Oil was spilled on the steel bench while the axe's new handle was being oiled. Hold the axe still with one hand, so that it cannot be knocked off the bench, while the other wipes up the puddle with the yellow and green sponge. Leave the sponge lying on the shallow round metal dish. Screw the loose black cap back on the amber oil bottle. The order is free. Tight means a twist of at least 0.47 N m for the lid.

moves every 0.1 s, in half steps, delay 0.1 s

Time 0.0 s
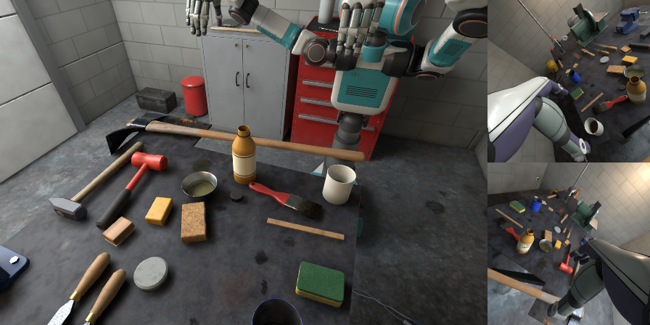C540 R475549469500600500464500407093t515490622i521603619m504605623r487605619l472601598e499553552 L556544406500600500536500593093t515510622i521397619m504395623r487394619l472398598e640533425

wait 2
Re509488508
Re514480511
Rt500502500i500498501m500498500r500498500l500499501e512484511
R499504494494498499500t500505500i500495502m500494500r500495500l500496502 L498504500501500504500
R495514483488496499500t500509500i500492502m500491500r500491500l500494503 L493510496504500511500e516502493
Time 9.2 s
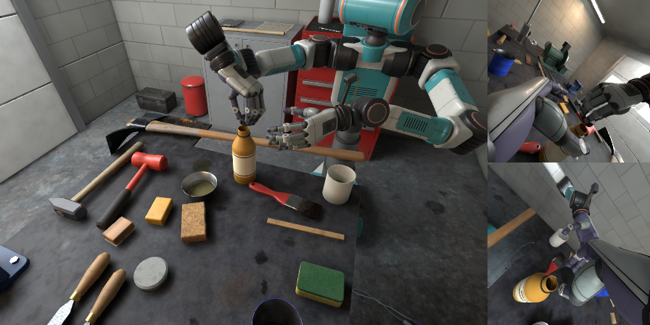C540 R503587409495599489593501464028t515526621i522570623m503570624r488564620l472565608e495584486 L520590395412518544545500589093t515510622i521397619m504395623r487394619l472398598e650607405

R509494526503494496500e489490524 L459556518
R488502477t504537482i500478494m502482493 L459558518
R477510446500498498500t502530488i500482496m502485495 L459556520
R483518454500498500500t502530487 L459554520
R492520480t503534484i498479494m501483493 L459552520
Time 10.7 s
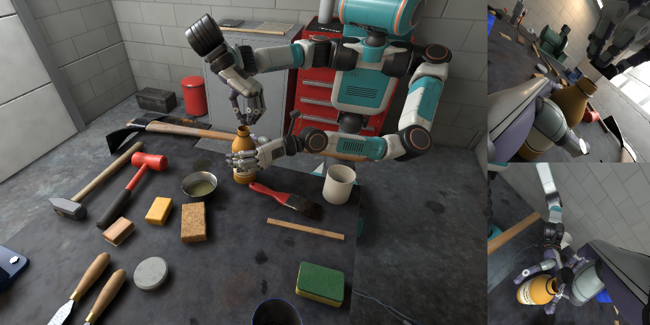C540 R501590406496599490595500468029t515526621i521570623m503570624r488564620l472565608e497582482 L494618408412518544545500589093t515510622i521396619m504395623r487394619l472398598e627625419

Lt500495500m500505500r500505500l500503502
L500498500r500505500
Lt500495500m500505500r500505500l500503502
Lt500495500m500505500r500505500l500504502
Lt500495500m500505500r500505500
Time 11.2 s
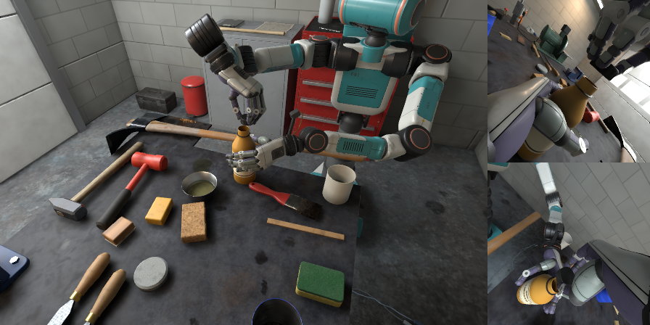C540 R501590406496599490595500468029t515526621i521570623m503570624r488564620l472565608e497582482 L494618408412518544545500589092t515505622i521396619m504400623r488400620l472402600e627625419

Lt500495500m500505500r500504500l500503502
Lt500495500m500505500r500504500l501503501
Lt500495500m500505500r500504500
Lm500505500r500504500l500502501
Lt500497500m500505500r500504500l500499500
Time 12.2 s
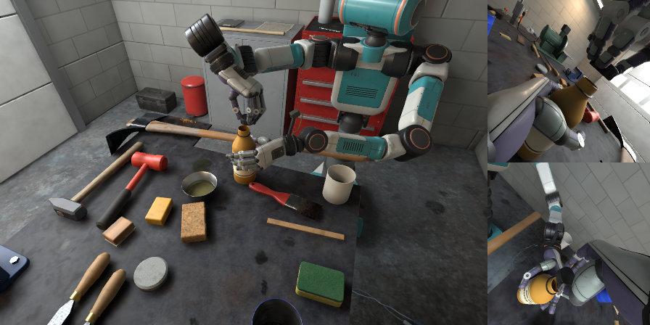C540 R501590406496599490595500468029t515526621i521570623m503570624r488564620l472565608e497582482 L494618408412518544545500589073t515494622i521396619m504415623r488412620l472408603e627624419

Lt500498500m500505500r500499500
Lm500505500
Ri498482496m502484494 Lt500498500m499500500
Lm500499500
Lt500498500
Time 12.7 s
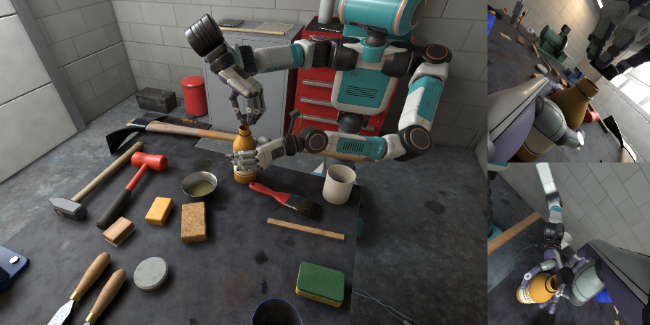C540 R501590406496599490595500468029t515526621i521570623m503570624r488564620l472565608e497582482 L494618408412518544545500589068t515491622i521396619m504420623r488413620l472406602e627624419

hold
hold
hold
hold
hold
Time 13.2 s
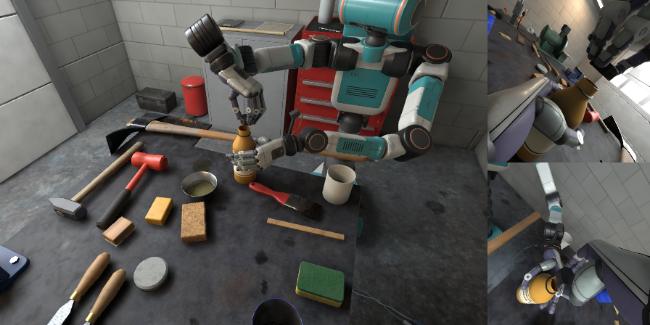C540 R501590406496599490595500468029t515526622i520570623m504570624r488564620l472565608e497582482 L494618408412518544545500589067t515489622i521396619m504418623r488413620l472406602e627625419

Li500502501m500502500
Lt500485498i500509503m500506499r500502500l500501500
Lt502469493i499518504m500511498r500504500l500502501
Lt503459487i499523504m500514497r500505500l500501500
Lm500514496r500499500l500499500
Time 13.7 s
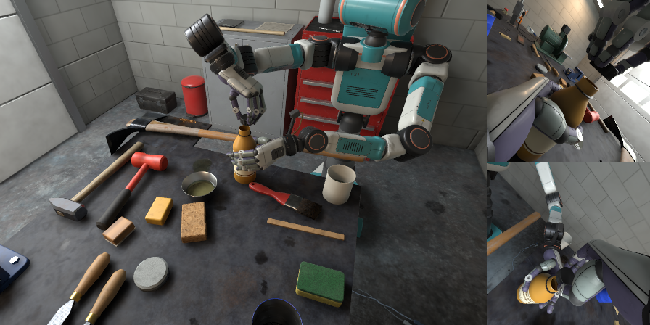C540 R501590406496599490595500468029t515526622i520570623m504570624r488564620l472565608e497582482 L494618408412518544545500589056t516483621i521403621m504420623r488414620l472406602e627625419

Lt504460484i500519502m500519496r500507500l500499500
Rt502528490 Lt504459483i500517501m500517496l500498499
Ll500501500
Lm501515497r500503500l500502501
Lt504459483i500515501r500501500l500501500
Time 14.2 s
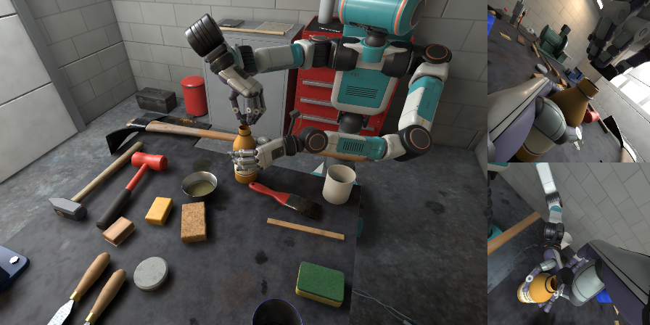C540 R501590406496599490595500468029t515525622i520570623m504569623r488564620l472565608e497582482 L494618408412518544545500589050t515483622i521410623m504424622r488419620l472406602e627625419

hold
R500500502t502529489i500484496
R495506503
R491514504 Li499514501m500514496r500503499
R491516504
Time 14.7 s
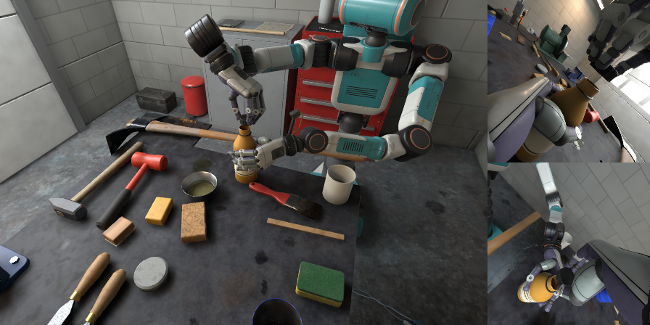C540 R501591407496599490595500468029t515525622i521569623m504569623r488564620l472565608e496583482 L494618408412518544545500589051t515483621i521410623m504424623r488419620l472406602e627625419

R493516503
R498516502 Lr500501500
R500514502
R500512502
R500510500
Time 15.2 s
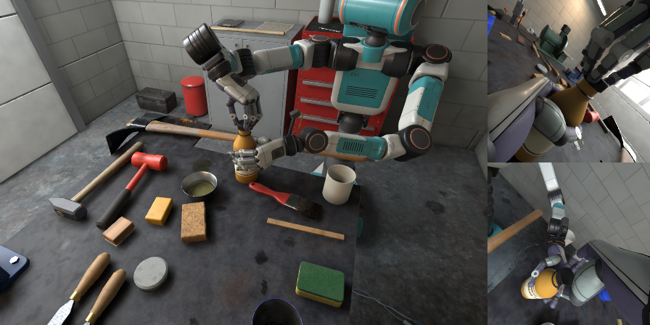C540 R499596407496599490595500468029t515525622i521569623m504569623r488564620l472565608e496586484 L494618408412518544545500589050t515483621i521410623m504425622r487419619l472406602e627625419

R502506500 Lt504459484r500503500
hold
hold
Li500513501m501513497r500501500
hold
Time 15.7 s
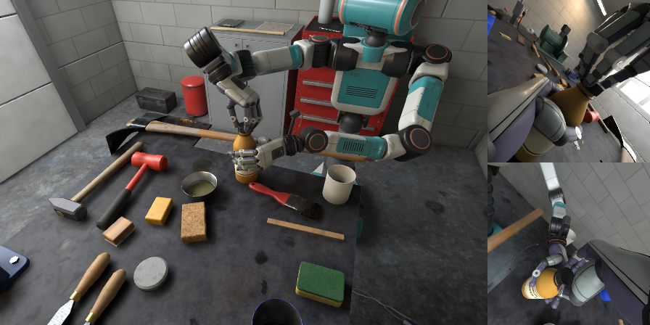C540 R499597407496599490595500468029t515525622i521569623m504569623r488564620l472565608e496586484 L494618408412518544545500589050t515483621i521410623m504425622r487419619l472406602e627625419

R500502500
R500504500500504500500
R500502500500528500500
R502502500500556500500t504534486i499482495m501483493e476512554
R502502502500574500500t505537483i499479494m501482492
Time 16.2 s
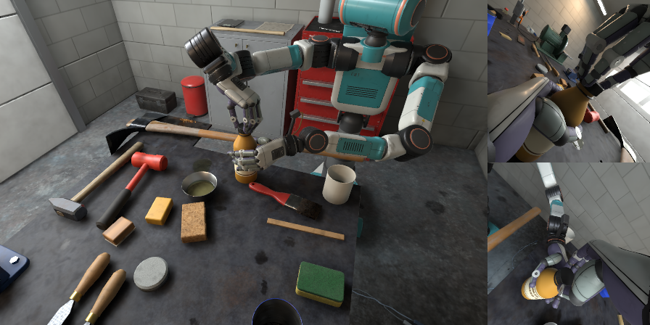C540 R500597407496599490592500460029t514525622i521569623m504569623r488564620l472565608e494587486 L494618408412518544545500589051t516483621i521410623m504424623r487419619l472406602e627624419

R502502500500584500500t506541480i499477493m500481492
R502502498500590500500m500481492 Lr500503500
R502500498500590500500
R500500498500590500500
R501500496500590500500
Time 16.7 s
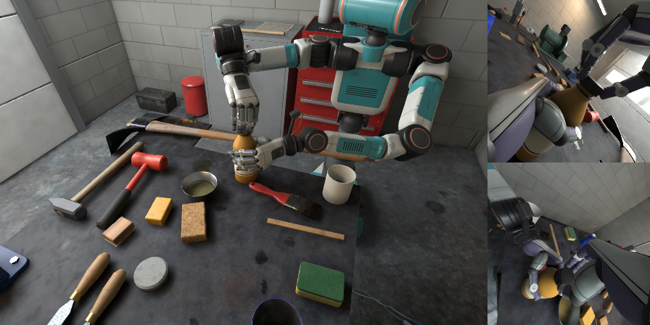C540 R500598407490599496537501407028t515525622i521569623m503568623r488564620l472565608e489589500 L494618408412518544545500589051t515483621i521410623m504424623r487419619l472406602e627624419

R501500496500590500500t504537482i499478493e502484492 Li499512501r500501500
R500500498500588500500
R498500498500588500500
R499500496500590500500t503539482i500477493
R498500498500590500500t502532487i500481495m502483493 Lt504458484m500513497r501503500
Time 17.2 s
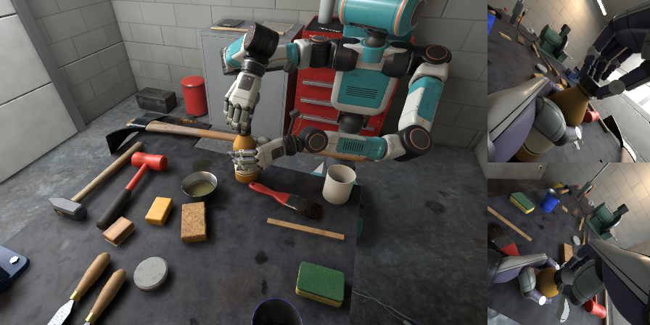C540 R500598406490599505455500410029t516525622i520569623m503568623r488564620l472565608e490585496 L494618408412518544545500589051t515483621i521410623m504424623r487419620l472406602e627625419

R498502498500588500500e526470446
R498502498500584500500t503536484i500479494m501482492e529444451
R498502500500580500500t504540481i500477493m501481492e531426461 Li500512501r500502500e500496500
R498502500500574500500t503536484i499479494m501482492e533412470 Le500500498
R498502502500570500500t503534486i498481495m501483493e538414473
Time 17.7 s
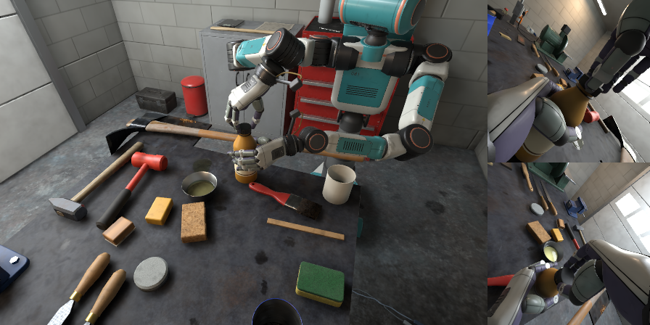C540 R499598406497599510404500471028t515525622i522569623m504569623r488564620l472565608e497574482 L494618408412518544545500589051t515483621i521409622m504424623r488419620l472406602e627624419

R496500501500548500500t504536484i498480494m500482492e531442480
R498500502500520500500t503528489i499484496m500484493
Rt503530489i499483496
Rt503528489i499484496
Rt503530489i499483496
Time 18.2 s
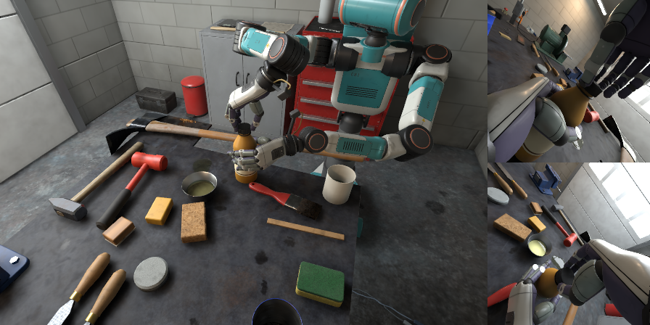C540 R499598406501599511400500506029t515525622i521569623m503569623r488564620l472565608e503561478 L494618408412518544545500589051t515483621i521409622m504424623r488419620l472406602e627624419

hold
Rt502521493i500489497m501489496
Rt500505499i500497500m500498500
Rt500499500i500501500m500501500e502492500
Rr500501500l500501500
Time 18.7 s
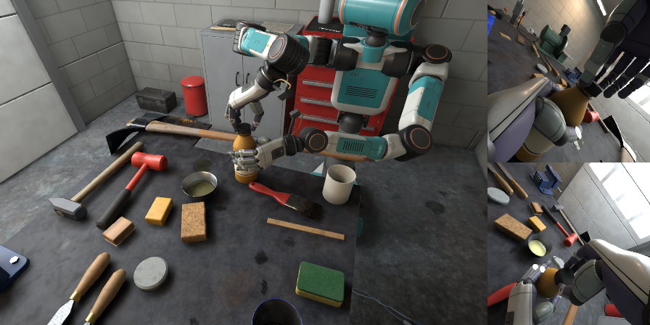C540 R499598406501599511400501506030t515524622i521569623m503569623r488564620l472565608e503562478 L494618408412518544545500589051t515483621i521409622m504424623r488419620l472406602e627624419

Ri500501500m500501500r500502500l500502500
Rt500500499i500501500m500501500
Rt500497500i500504500m500504500r500504500l500504500
Rt500492500i500509500m500508500r500510500l500510500
Rt500490500i500512500m501510500r500512500l500514499
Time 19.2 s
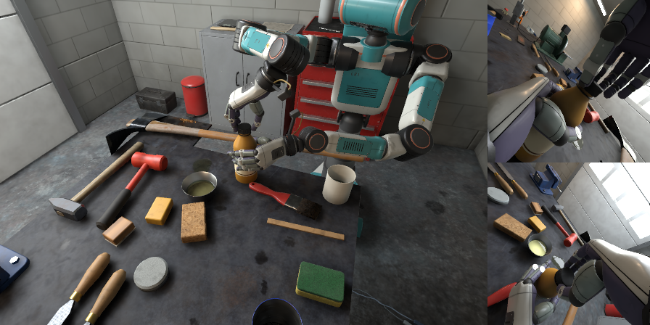C540 R499598406501599511400500506035t515522622i521572623m503571623r488566620l472568608e504560479 L494618408412518544545500589051t515483621i521409622m504424623r488419620l472406602e627624419

Rt500494500i500508500m501507500r500512500l500512498
Rt500498500i500503500
Ri500499500
Ri500498500
hold
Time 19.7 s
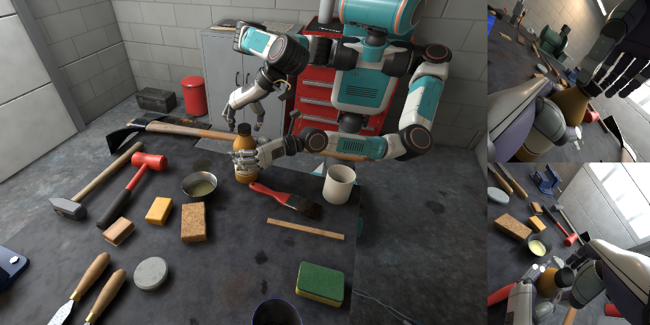C540 R499598406501599511400500506053t515514622i521582623m504581623r488581620l472582606e503561479 L494618408412518544545500589051t515483621i521409622m504424623r488419620l472406602e627624419

hold
hold
R500498500500492500500e498492510
R502498500500468500500e492476529
R502498502500442500500e482474549
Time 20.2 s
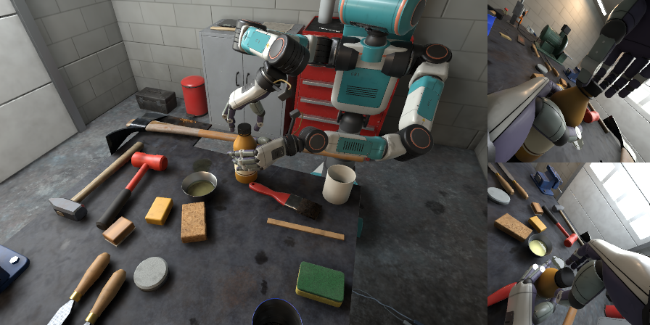C540 R499598405500599511400500500052t515514622i521581623m504581623r488581620l472582606e503558481 L494618408412518544545500589051t515483621i521409622m504424623r488419620l472406602e627624419

R504498503500424500500
R504500503500416500500
R504500503500414500500
R504498503498414500500
R504498503498416500500
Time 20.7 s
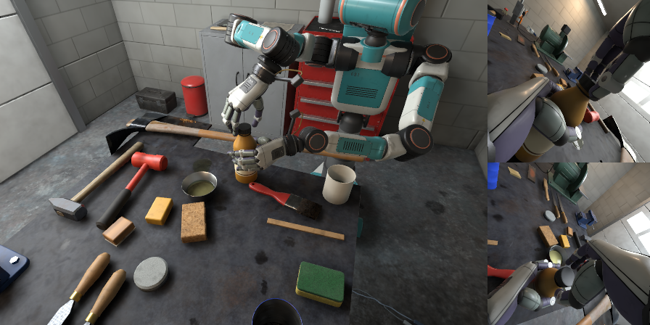C540 R499598406493599509421501439052t515514622i521581623m504581623r488581620l472582606e496560495 L494618408412518544545500589051t515483621i521409622m504424623r488419620l472406602e627624419

R501498504500416500500
R501498504500414500500 Lt503459485m501513498
R501498504500414500500
R499500504500414500500e492520521
R500500502500414500500
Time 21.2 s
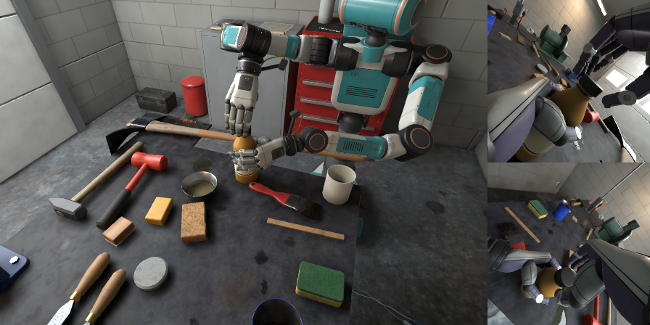C540 R500598406489599501498500400052t515514622i521581623m504581623r488581620l472582606e489569509 L494618408412518544545500589051t515483621i521409622m504424623r488419620l472406602e627624419

R499500504500414500500
R499500504500412500500
R499500504500412500500
R500500502500416500500t500502500i500497500m500497500r500497500l500498501e513504446
R500500502500424500500t500506500i500494500m500493500r500494500l500494501
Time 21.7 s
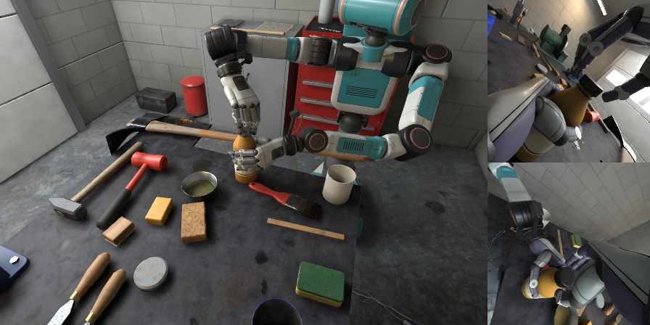C540 R500598407492599492572500430052t515514622i521581623m504581623r488581620l472582606e490573500 L494618408412518544545500589051t515483621i521409623m504424623r488419620l472406602e627624419

R500498502500440500500t500509500i500491500m500490500r500491500l500491501
R500500502500468500500t500510500i500489500m500489500r500489500l500490501
R502500502500490502500t500508500i500489500m500494500r500494499l500490501
Rt500506500i500495500m500494500r500494499
R500498500t501509497i500495499m500496498r500495500l500495500
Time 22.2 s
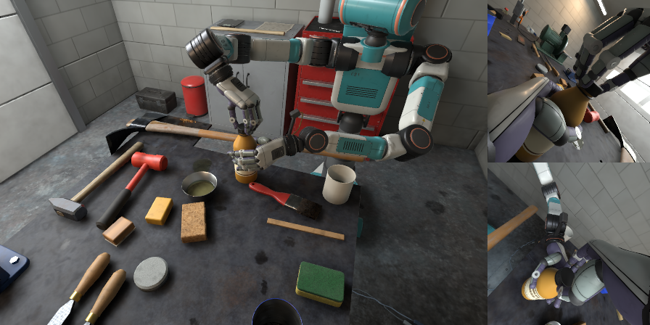C540 R500598407496599489592500461032t515522623i521569623m504570624r488569619l472570608e493573493 L494618408412518544545500589051t515483621i521409623m504424623r488419620l472406602e627624419

Rt503527490i499486497m500491497
R500500500t505541480i499477493m500487495
Rt505541479i499476492m501486495
R500498500500506500500t505542479i499472491m501482494r500498500l500499500 Lt504459485m500514496r500505500
R502498500500526500500t505541479i499471491r500496500l500496500
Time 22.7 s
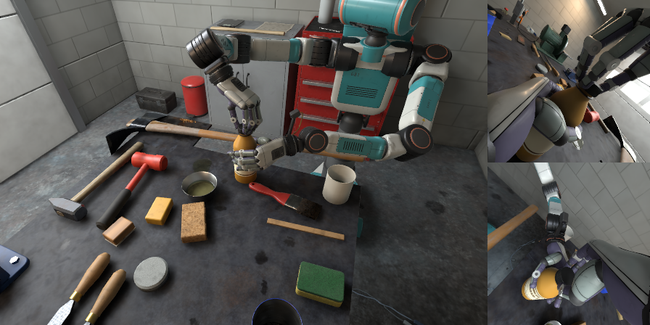C540 R500598407496599490592500460028t515526621i521569623m503570623r488564620l472566608e493573493 L494618408412518544545500589051t515483621i521409622m505424624r488418620l472406602e627624419

R502498500500546500500m501481493e487494544 Lr500503500
R502498500500560500500t506540479i498473491m501482493 Lm500513497r499500500
R502498498500568500500t506537482i496476493m501483494
R502498498500570500500t506534485i496479494m500484495 Lr500502500
R500498498500568500500t506531487i497480495m500485495 Lr501505499
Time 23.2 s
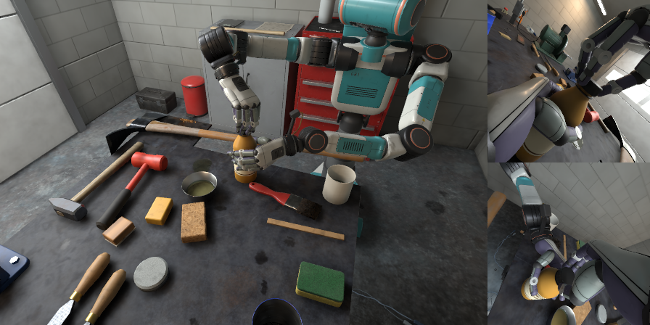C540 R500598407492599493566500425028t514525622i523568623m504569624r488561620l472562608e490573503 L494618408412518544545500589051t516483622i521409622m504424623r487418620l472406602e627624419

R500498498500560500500t505529488i498480495m500486495e499484526 Lr500503500
R500498498498548500500t503526490i498482495m501487495 Lt503459485r500501500
R502498500498526500500t502524491i499483496m501488496 Lr500499500
R500498500500508500500t502522492i499484496m501489496 Lr500501500
R500498500t502525491i499484496 Lr500503500
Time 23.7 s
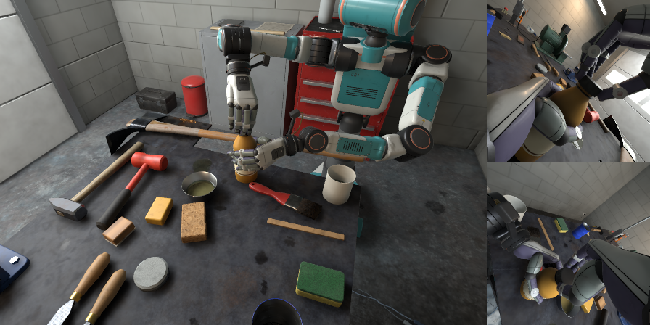C540 R500598406489599497524500403029t515524622i521568623m504569624r488561620l472562608e489570509 L494618408412518544545500589051t516483622i521409622m504424623r487418620l472406602e627624418

Rt503530488i499481495m501487495 Lr500506500
R502498502500504500500t504535485i499478494m501486495 Lr500502500
R500498502500520500500t504537483i499477493m500485494 Lt503459485r500499500
R500498500500534500500
R500498498500542500500 Lt502459485r500502500
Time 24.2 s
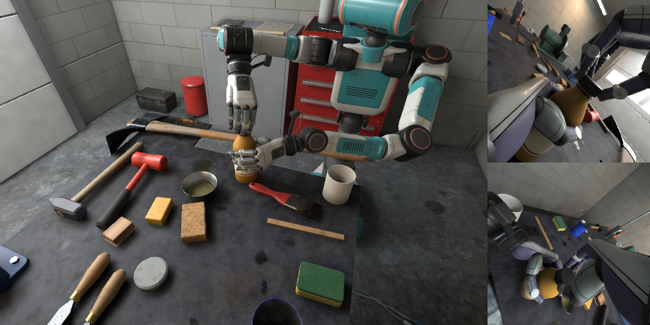C540 R500598406489599498517500402029t515525622i522568623m504569624r488561620l472562608e489570509 L494618408412518544545500589051t516483622i521409622m504424623r487419620l472406602e627624419

R500498498500546500500t505536484 Lr501506499
R500498500500548500500t504535485i498478494m502485495
R500498500500550500500t504534486i498479494m502486495 Lr500501500
R500498498500550500500t504530488i499481495m501487496e510476480 Lr500498500
R500500498500548500500t505529489
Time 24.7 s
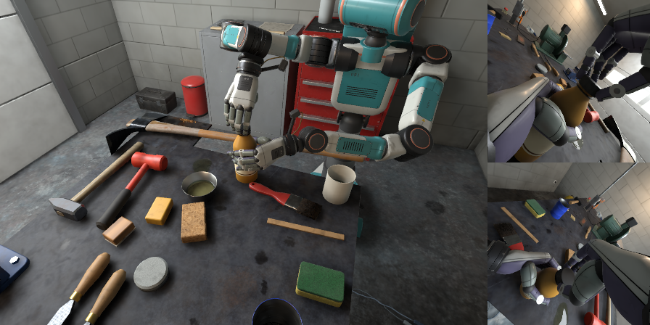C540 R499598406490599503474500403029t514525622i521568623m504569624r488561620l472562608e490567507 L494617408412518544545500589051t515483621i521409622m504424623r488420619l472406602e627624418

R500500500500542500500t506527491i499483496m500487496 Lr500503500
R498498500500534500500t508527491m501487495 Lr500507499
R498500500502520500500t510527490i498485496
Rt512527491i499487497 Lt503460486m501512497r500501500
Rt514527491m500488496 Lr500499500
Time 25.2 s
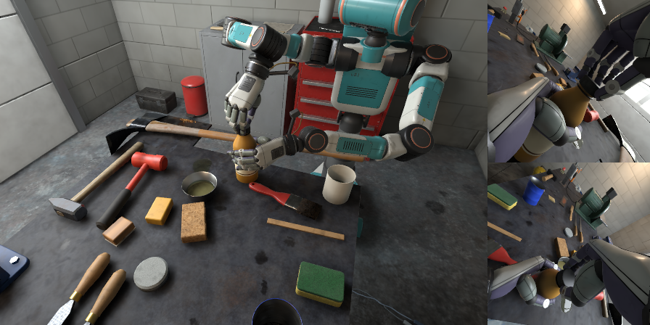C540 R499598406491599506444500417029t508523622i521566623m505569624r488561620l472562608e492563502 L494617408413518545546500589051t515483621i521409622m504424623r487420619l472406602e627623418

Rt514530488i499486496m500487495
R500500500500506500500 Lr500503500
R500500500500518500500t514531488i498485496 Lr501506499
R500500500500528500500t514534486i498483495m499486495
R498500500500536500500t515537484i498481495m499484495 Lt504460486r500502500
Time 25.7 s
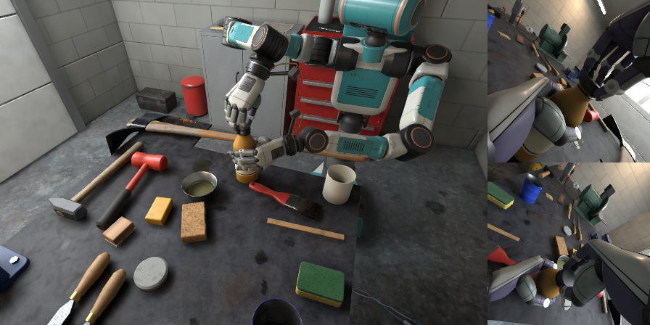C540 R499598406491599506440500420029t510524622i522566623m505569624r488561620l472562608e493563501 L494617408413518545546500589051t515483621i521409622m504424623r487419619l472406602e627623418

R498500502502540500500t516537484
R498500502502538500500t515536484i498483495r500496499
R498500500500532500500t515533485i497485495m501484494
Rt516531487i497487496m500485494r500496498 Lr500504500
Rt516528489i498489497m500486495r501498499
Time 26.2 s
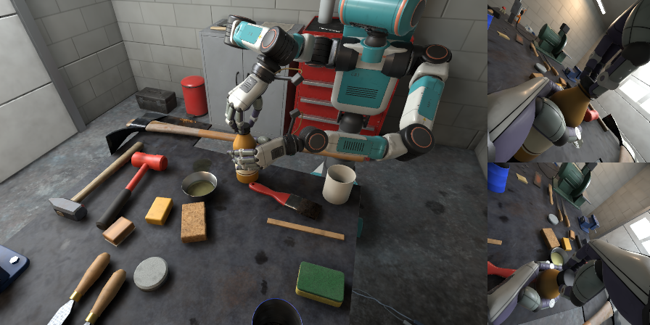C540 R499598405493599508419500442027t511524622i522564623m504570624r487561620l472562608e496560494 L494617408413518545546500589051t514483621i522409623m504424623r487419619l472406602e627623418

Ri499490497
Rt516529488r501495498
Rt511520494i499493498m500491497r500497499 Lt506459486r500503500
Rt502505499i499498500m500498499r500499500
Rt491496501i500501501m500501500r500501500
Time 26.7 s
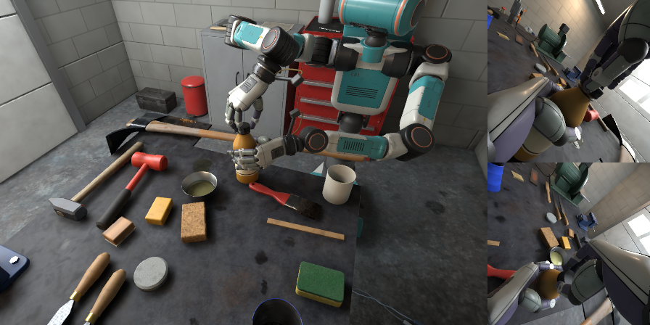C540 R499598405494599509418500443024t520527621i521563622m504569624r487561620l472562608e496560494 L494617408413519545546501589051t514483622i522410623m504424623r487419620l472406602e627623418

Ri500502500m500501500l500501500
Rt494497500i500502500m500501500r500501500l500502500
Rt497498500i500502500m500501500
Rt498495499i499505500m500503500r500503500l500504500
Rt500493499i499511500m500506499r501509499l500510500 Lt507459485i498512501r500502500
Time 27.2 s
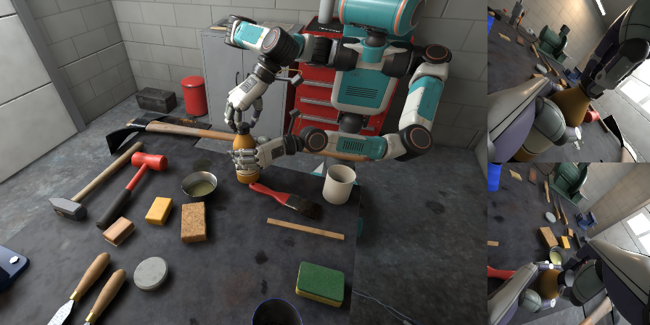C540 R499598405494599509417500444031t513522622i522565623m504572624r487564620l472564608e496560494 L494617408412519544545501589051t514483622i522410623m504424623r487419620l472406602e627624418

Rt502493500i499517500m500509499r500517499l499516499
R502498502500500500500t502493500i499519499m500509499r501513500l500515498
R502498500t502496501i500509500m500505500r500511500l501511498
Ri500501500 L499498504
Rr500503500l501502500 Lt502473493i500507501m500509499
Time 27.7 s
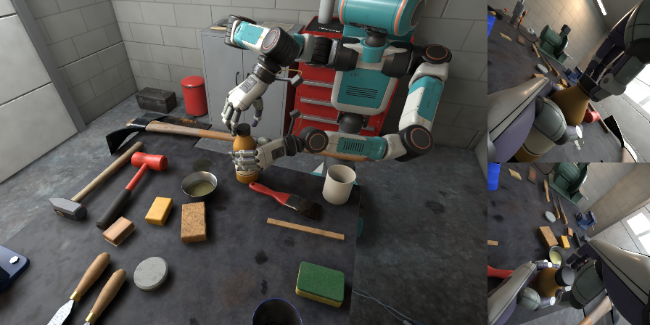C540 R499598406494599509417500445056t514513622i521585622m504582623r487581620l472582606e496560494 L495618408412518544545500589049t517482622i520411623m504424623r487419620l472406602e627624419

Rl500501500 Lt500493499i500502500m500502500r500501500
Lt500501500i501500500m500499500r500499500
Li500501500l500499500
Lt500499500i499500500m500499500r500498500
Li500499500m500499500r500498500l500498499
